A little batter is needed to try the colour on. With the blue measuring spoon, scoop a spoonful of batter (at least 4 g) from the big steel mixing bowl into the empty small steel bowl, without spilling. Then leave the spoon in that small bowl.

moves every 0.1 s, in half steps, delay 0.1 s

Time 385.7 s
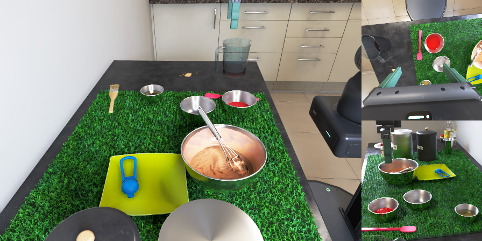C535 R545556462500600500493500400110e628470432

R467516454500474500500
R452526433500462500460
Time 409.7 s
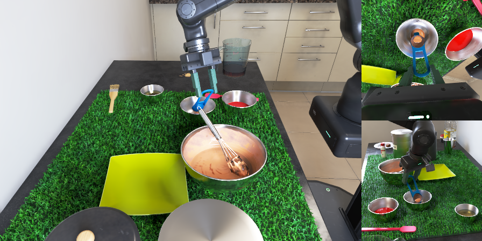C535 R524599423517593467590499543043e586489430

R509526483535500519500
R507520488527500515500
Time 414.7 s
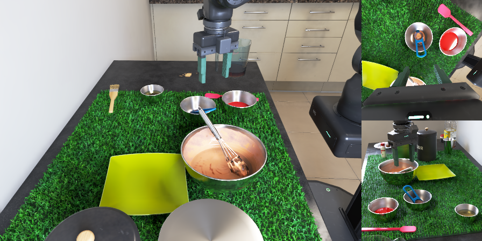C535 R527582417500600500590500543064e607477419

hold
hold
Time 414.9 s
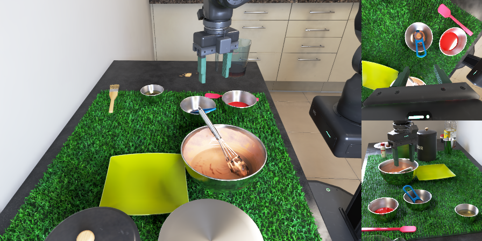C535 R527582417500600500590500543064e607477419

done
